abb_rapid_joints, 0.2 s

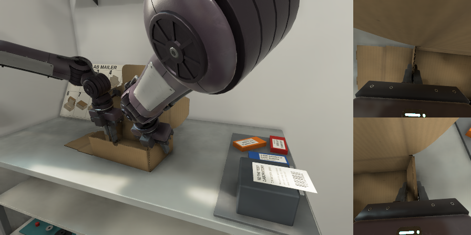R joints 18 31 -65 85 3 -50 65, 485 -109 815, 55 2 -84, 4 -100 0, 24. L joints 26 21 -53 72 -44 -55 93, 484 104 808, 21 1 -98, 6 -100 0, 2. Torso joints 896. Base. Camera -5 -414 1123, 84 43 -33, 46 -89 0
T_ROB_R: MoveAbsJ [17.7,30.9,-65.5,84.9,3.0,-49.5,64.8], vmax, fine, tool0;
T_ROB_R: g_MoveTo 24.4;
T_ROB_L: MoveAbsJ [25.9,21.2,-52.5,71.6,-43.9,-55.4,93.1], vmax, fine, tool0;
T_ROB_L: g_MoveTo 2.4;
Set_torso [895.7];
Set_base [0.0,0.0,0.0];

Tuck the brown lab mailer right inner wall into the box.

T_ROB_R: MoveAbsJ [17.8,30.8,-65.7,84.7,3.5,-50.0,64.7], vmax, fine, tool0;
T_ROB_R: g_MoveTo 17.6;
T_ROB_L: MoveAbsJ [25.8,21.6,-52.7,71.9,-43.3,-55.3,93.2], vmax, fine, tool0;
T_ROB_L: g_MoveTo 0.0;
Set_base [0.0,0.2,0.0];
